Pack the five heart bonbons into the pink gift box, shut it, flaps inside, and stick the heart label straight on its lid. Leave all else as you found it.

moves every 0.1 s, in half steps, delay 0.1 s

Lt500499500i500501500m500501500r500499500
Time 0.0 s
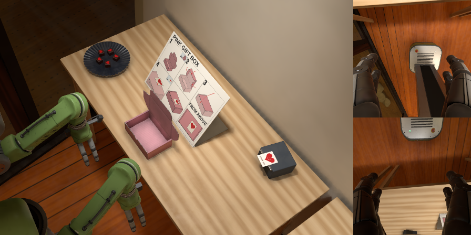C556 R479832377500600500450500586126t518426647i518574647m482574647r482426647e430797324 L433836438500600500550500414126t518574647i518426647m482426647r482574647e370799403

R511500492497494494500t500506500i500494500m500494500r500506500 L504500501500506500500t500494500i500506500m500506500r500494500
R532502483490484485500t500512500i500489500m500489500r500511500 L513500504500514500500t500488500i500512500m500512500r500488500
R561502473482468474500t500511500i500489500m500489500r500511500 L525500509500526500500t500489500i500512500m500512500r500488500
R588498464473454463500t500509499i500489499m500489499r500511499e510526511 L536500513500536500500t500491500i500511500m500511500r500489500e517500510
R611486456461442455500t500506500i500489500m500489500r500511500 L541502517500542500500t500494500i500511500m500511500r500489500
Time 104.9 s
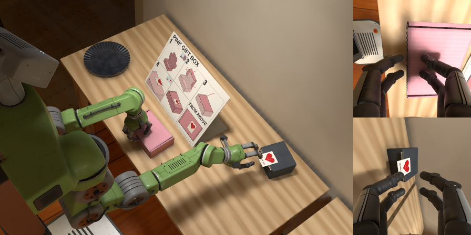C556 R595851440582550527547413516029t518477647i518523646m482522647r482477647e479807381 L481872476506600505578492562030t519523646i518477646m482476647r482523646e405813445

R509554507 L496460501498492502500
R516574510i500495500 L501454508500472502500t500496500i500505500m500506500r500494500
R522574511t500506498i500492497m500491497r500508497 L504466512500448502500t500496500i500505500m500505500r500495500
R532560514t500501500i500499500m500499500r500501500 L504480516499422504500t500496500i500504500m500504500r500495500
R540536515 L504488518497404506500t500499500i500501500m500502500r500498500
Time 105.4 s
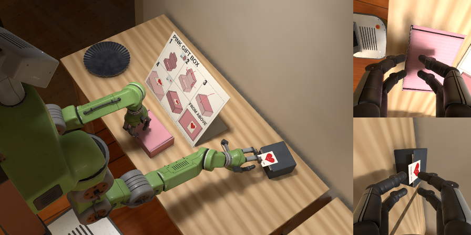C556 R599864442582550527547413516018t518483646i518517646m482517646r482483646e485810385 L481864477504600505565494576021t519518646i518482646m482482647r482518647e406809446

R538514515t500498501 L505490522497396506500t500493498i500510496m500511496r500489496
R530502512i500501501 L503492522499394506500t500499500i500502500m500501500r500498500
R515498506 L503492522499392506500t500496499i500507498m500507498r500493498
L503492522499390504500t500491497i500513495m500513495r500487495
L503490524499390504500t500501501i500498501m500497501r500503501
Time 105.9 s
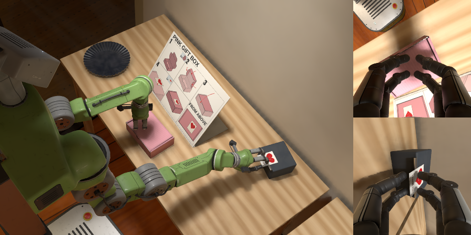C556 R608870445582550527547413516019t518483646i518518647m482517647r482483646e495809390 L482862482494600502480497598010t519513646i518488645m482489645r482512646e414802450

L503490522499390506500
L503492522499390506500i500491504m500492503
L503492524499390504500
L501492524499390504500
L501492522499392504500
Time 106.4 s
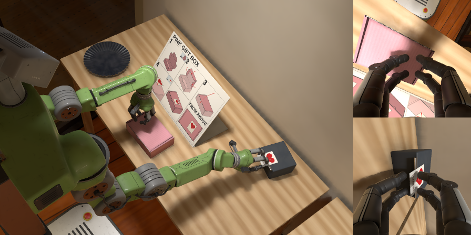C556 R607870445582550527547413516019t518483646i518518647m482517647r482483646e495809390 L483860489492599492404495527013t519514647i518486647m482486646r482514646e420793457

R498496498 L501492522497392506500e509488521
L501492522497392506500e505496520
L501492522499390506500e500498516
L501490524499390504500e495500511
L503492522499390504500e495500509
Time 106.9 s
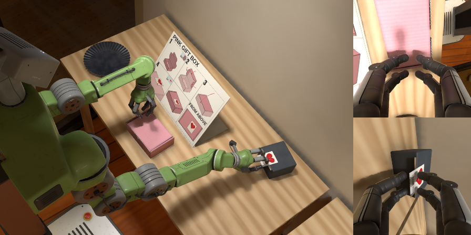C556 R607870445582550527547413516019t518483646i518518647m482517647r482483646e495809390 L484858494497599485418489443013t519514647i518486647m482486647r482514646e421791461

L501492520499392506500e495502507
L501492520499392506500e493500505
L501492522499392504500e492504503
L503492520499394504500e494504501
L500494518499400506500e496500501
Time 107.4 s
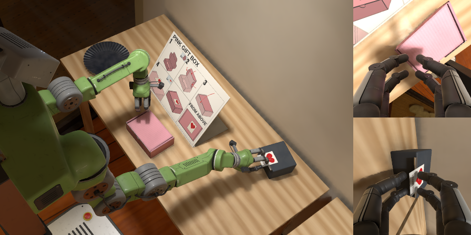C556 R607870445582550527547413516019t518483646i518518647m482517647r482483646e495809390 L486856500508599487512486402013t519514647i518486647m482486647r482514646e419791462

L500494514499420504500e498498500
L501496510500444502500e500508500
L499496504500472502500e500510500
L498498500
hold
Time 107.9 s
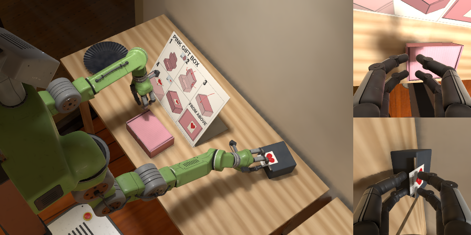C556 R607870445582550527547413516019t518483646i518518647m482517647r482483646e494810390 L486856503511599491560486421013t519514647i518486647m482486647r482514646e418792462

hold
Rt500503500i500497500m500497500r500502500
Rt500505500i500495500m500495500r500505500
Ri500495500m500495500
Rt500505500i500495500m500495500r500505500
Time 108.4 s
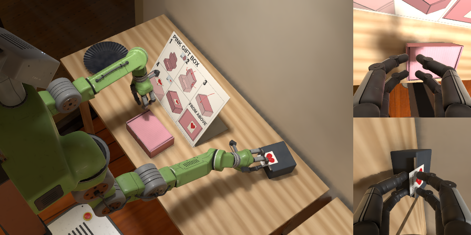C556 R607870445582550527547413516012t518486647i518515647m482514647r482485646e494810390 L486855503511599491560486421013t519514647i518486647m482486647r482514646e418792462

Rt500505500i500495500m500495500r500505500
Rt500505500i500495500m500495500r500505500
Rt500505500i500494500m500495500r500505500
Rt500504500i500494500m500495500r500505500
Rt500505497i500491496m500491496r500508496
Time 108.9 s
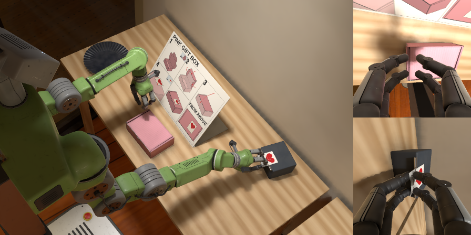C556 R607869445582550527547413516000t518493647i518508648m482508647r482492647e494810390 L486855503511599491560486421013t519514647i518486647m482486647r482514646e418792462

Rt500517490i500475485m500475485r500524486
Rt500527482i500461471m500462471r500537472
Rt500529480i500459467m500459467r500539469
Rr500538470
Rt500527481r500537471
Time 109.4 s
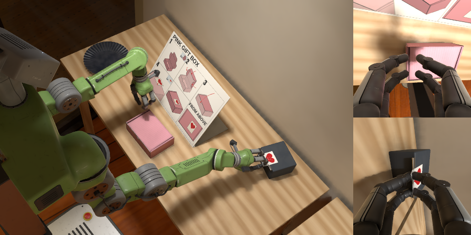C556 R608869445582550528547413516000t518496645i518506646m482505645r482496645e495810390 L487856503511599491560486421013t519514647i518486647m482486647r482514646e418792462

R494500497
R487490496
R481478493
R468454490500498502500
R463432493499498504500
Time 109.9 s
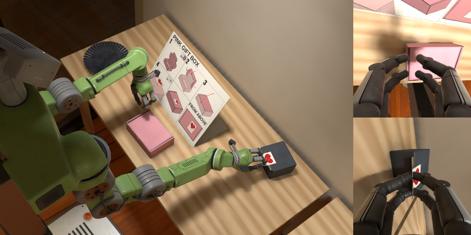C556 R606866444582550527548414516000t519496644i518506646m482505645r482496644e492810389 L487856503511599491560486421013t519514647i518486647m482486647r482514646e418792462

R444432502491498521500
R425438514484496543500
R409446529478494560500e503418520 Le502502502
R396456535473490568500
R390460535473490564500e524430541 Le502502502
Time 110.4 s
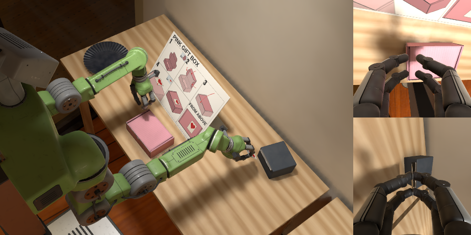C556 R584851448556580521574440530000t519497644i518506646m482505645r482496644e487793389 L486855503511599491560486421013t519514647i518486647m482486647r482514646e418792462

R386468534476490558500e520458540
R386474534482490545500e505472534 Le500504502
R384482534487490534500
R379492533491490521500e469498512
R379498533495490511500e456520500 Le500496502
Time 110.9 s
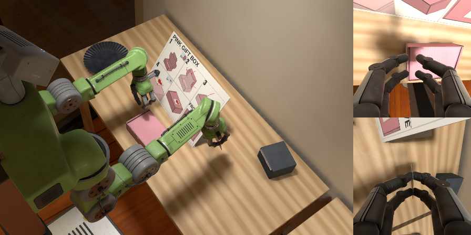C556 R557846456525596512586472543000t519497644i518506646m482505645r482496644e486787394 L487855503511599491560486421013t519514647i518486647m482486647r482514646e418793462

R379508533500490502500t500526483r500536473e444540488 Le502492502
R379510533505490493500
R379520531510490484500
R381524531517490475500
R381532529524492466500
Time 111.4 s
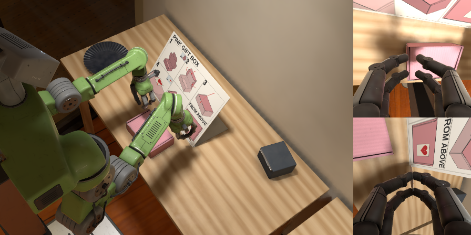C556 R526849465530594518580465549000t519497644i518506646m482505645r482496644e470795389 L486855504511599491560486421013t519514647i518486647m482486647r482514646e418792462

R382538526530492457500
R384544526535492449500
R390548525539490444500
R408540523534490453500
R432530517527492464500i500459467
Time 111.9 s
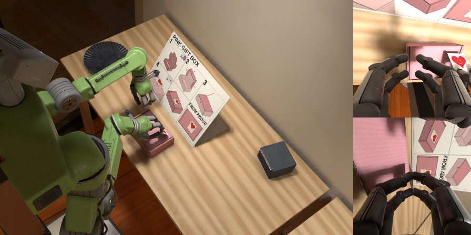C556 R496859473563562546550422537000t519497644i518506646m482505645r482496644e455809368 L486855503511599491560486421013t519514647i518486647m482486647r482514646e418792462

R463516509517496479500
R486506502
hold
hold
R502510500 L516506482504500499500
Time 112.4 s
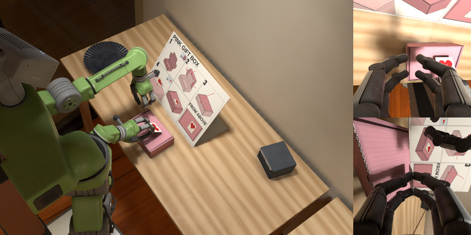C556 R492861475568553551542415532000t519497644i518506646m482505645r482496644e455812367 L486856503511599491560486421013t519514647i518486647m482486647r482514646e418792462

R504522501500498500500 L533514463508500501500
R502524500 L546522449510500503500
R499520496 L555522444513500504500
R495516495 L558526439515500504500
R495514495 L554526440514500502500
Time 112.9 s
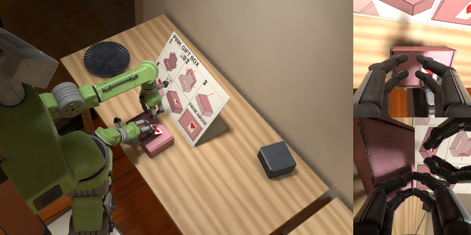C556 R492866475567553552542415532000t519497644i518506646m482505645r482496644e455813368 L497860493508600499560494421013t519514647i518486647m482486647r482514646e422794458

R495508497 L535532447510500501500
L517536459508500497500
Rt499525483i500459466m500460467r500536474 L502534473
L496528486
L495522495
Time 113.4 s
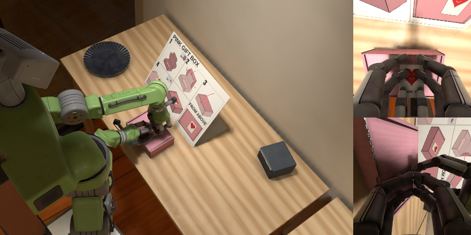C556 R492867474567553552542415532000t519496644i518506646m482505645r482496644e455814368 L503870483508599506561500420013t519514647i518486647m482486647r482514646e426797453

L498518498
L498516498
hold
Lr500501501
hold
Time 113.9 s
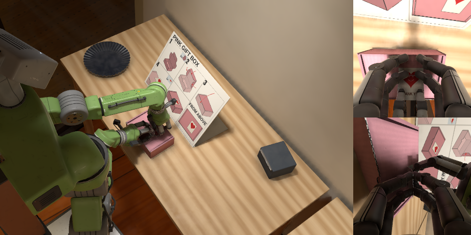C556 R492867474567553552542415532000t518496644i518506646m482505645r482496644e455814368 L504870483508599506560500420013t519514647i518486647m482486646r482514646e427797453

Rt500520488i500467476m500467477r500528482 Lm500499502r500501502
Rt500507497i500487494m500487494r500510495 Lr500502502
R500496500t500499500i500501500m500501500r500500501
R500494500t500499500i500501500r500499500
Rt500498500i500502500m500502500r500499500
R500496500t500498499i500502499m500501499r500498499 Lm500499502r500503502
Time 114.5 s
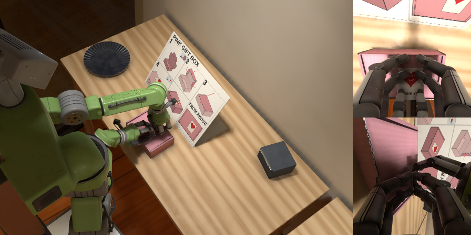C556 R492867474567553552542415532000t519494645i518507646m482507646r482494645e455813368 L504870483508599506560500420013t519514647i518486647m482486646r482513646e427797453

R500496500t500495500i500506500m500506500r500494500
R502496502t500486500i500512500m500512500r500486500
R502496502t500479501i500517501m500517501r500478501
R500496500t500478500r500478500
R500496500t500483500r500482500 L496516499r500504502
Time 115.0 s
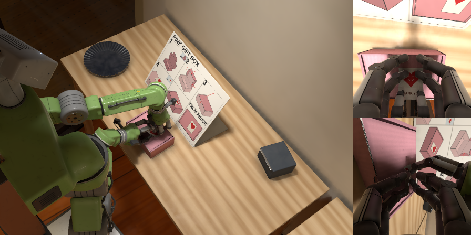C556 R492866475567553552542415532021t519481646i518518646m482517646r482481646e455813368 L504870483508599506560500420013t519514647i518486647m482486646r482514646e427797453

R502498502t499490500m500504500r500488500 Lm500498502
R502500502t500503500i500493499m500494499r500502500
R502500500t500518497i500479493m500479493r500520496
R502500500t500530492i500464484m500464484r500537487
Rt500532488i500462478m500461478r500542480 Lr500504502
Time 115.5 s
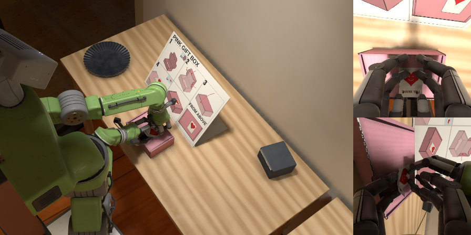C556 R492865475567553552542415532032t518471645i518519645m482519645r482473645e455813368 L504870483508599506560500420013t519514647i518486647m482486646r482514646e427797453

R500496500t500516494i500482491m500482491r500524489 Lm500497502r500504502
Rt500509498i500495500m500493499r500517494
Rt500502501i500502504m500502504r500508499 Lr500505502
Rt500499502i500505505m500505505r500503501 Lm500496502
Rt500497501i500507504m500506503r500500501
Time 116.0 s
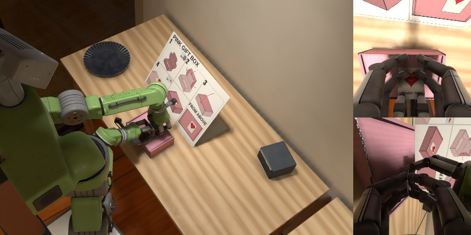C556 R493865475567553552542415532000t519486644i518500640m482501641r482488644e455813368 L503870483508599506560500420013t519514647i518486647m482487646r482514646e427797453

R498496500i500504502m500503502r500499500
R498496500t500500499i500499499m500499499
Rt500502499i500496497m500497498 Lm500495502
R498496500t500502499i500497498m500498498r500500499
Rt500500499i500500499m500500499r500500499
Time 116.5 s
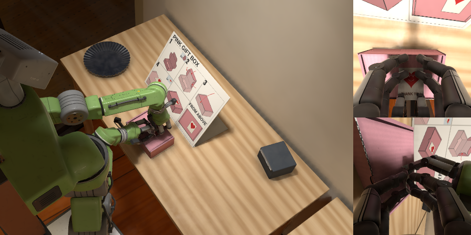C556 R493864475567553552542415532003t519483645i518502640m482504642r482485645e455813368 L504870483508599506560500420013t519514647i518486647m482486646r482514646e427797453

R498496498t500499499i500502500m500502499r500499499 Lr500506503
R496496499t500495500i500509502m500509502r500495500
Rt500487501i500522505m500521504r500487501 Lm500495503
Rt500484502i500523506m500522505r500484501
Rt500484501i500519504m500518503r500484500 Lr500507503
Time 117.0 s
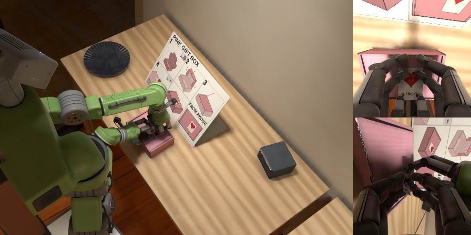C556 R492864475568553552542415532017t518477645i518509642m482511643r482479646e455813368 L504870483508599506560500420013t519514647i518486647m482486646r482513646e427797453

R500500500t500488501i500511502m500510502r500489500 Lm500494503
Ri500506501m500505501r500493500
Rr500497500
R500500498t500511499i500483496m500484496r500516497 Lr500508502
R497500496t500527494i500465486m500466487r500536489
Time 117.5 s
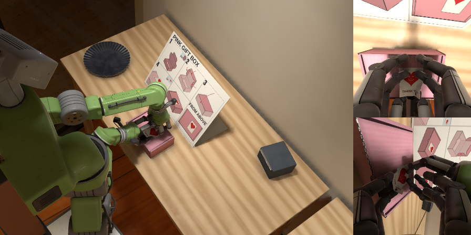C556 R492864475567553552542415532054t518459646i518529647m482529646r482463647e455813368 L504870483509599506560500420013t519514647i518486647m482486647r482514647e427797453

R493500495t500537487i500456476m500456476r500549478
R491498495t500523492i500472485m500472486r500534485 Lm500493503
R489492493t500512497i500489498m500488498r500525489 Lm500492503
R489490491t500504501i500502507m500502507r500514495 Lr500507503
R487490492t500500502i500508508m500508508r500507498
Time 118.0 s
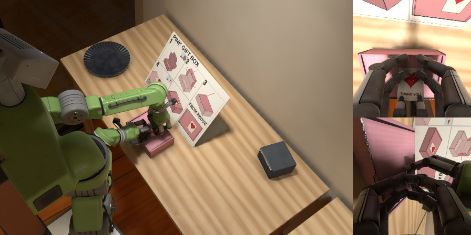C556 R491864474567553552542415532000t519485642i518496636m482497636r482486644e455813367 L504870483508600506560500420013t519514647i518486647m482487646r482514646e427797453

R489492491t500498501i500511507m500511507r500504498
R489490491t500497501i500510505m500510505r500500499 Lm500491503r500507504
R487490492t500496500i500508503m500507502r500498499
R487492492t500497500i500506502m500506502r500498499
R487494492i500505502r500500499 Lr500508504
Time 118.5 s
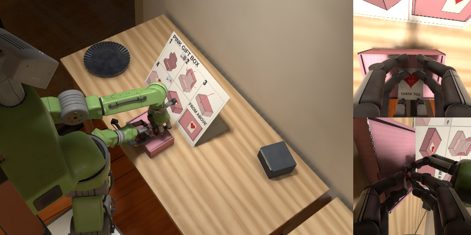C556 R490864472567553552542415532014t519477646i518508644m482509644r482480647e455813365 L504870482508600506560500420013t519514647i518486647m482486647r482514646e427797453

R485494492t500500499i500504502m500504502r500501499 Lr500509504
R484494490t500502500i500501501m500501501r500503499
R487492492
Rt500495501i500510501m500511501r500495499e499512496
Rt500497500i500514501m500513501r500495500
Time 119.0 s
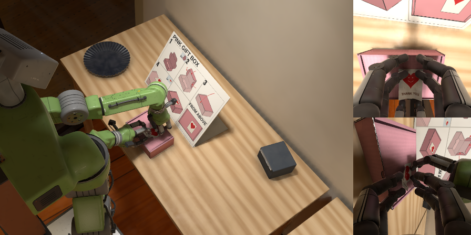C556 R487862471567552552542415532018t519477646i518511646m482512646r482480647e456813364 L504870483509599506560499420013t519514647i518486647m482485647r482514647e427797453

R500502502t500493500i500518501m500517501r500491500
Rm500511500r500494500
hold
hold
R498494484
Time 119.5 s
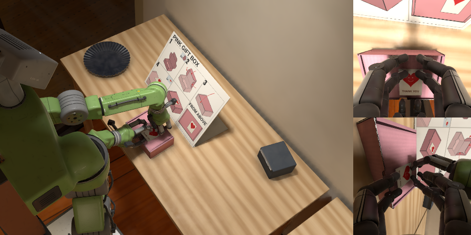C556 R487863471567553552542415532044t519470647i518529647m482529647r482470647e456813364 L504870483509599506560499420013t519514647i518486647m482485647r482514647e427797453

R502486467
R517482449498500502500
R538482438 L494516501m500493502r500509502
R561480433495502507500 L494510501
R576476435491502511500 L494502501
